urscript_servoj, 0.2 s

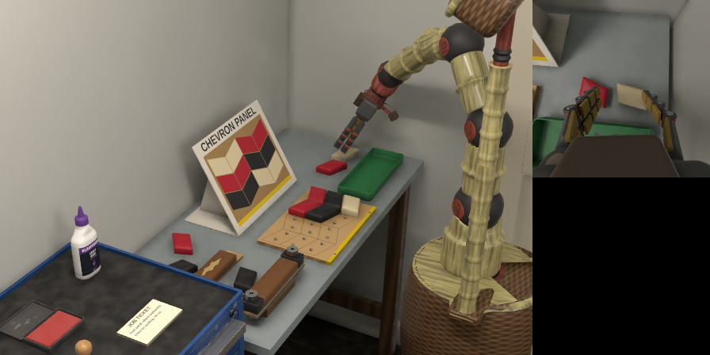R joints 39 0 34 92 35 39 -74, 566 -298 79, 46 9 -88, 20 -98 0, 85. Torso joints 24. Camera -486 1854 1268, 47 -74 -49, -85 -53 0
servoj([0.6726, -0.0002, 0.6010, 1.6112, 0.6077, 0.6862, -1.3002])
rq_move(91)
set_torso([0.024])

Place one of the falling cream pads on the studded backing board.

servoj([0.7000, 0.0437, 0.6012, 1.5623, 0.6235, 0.7031, -1.3477])
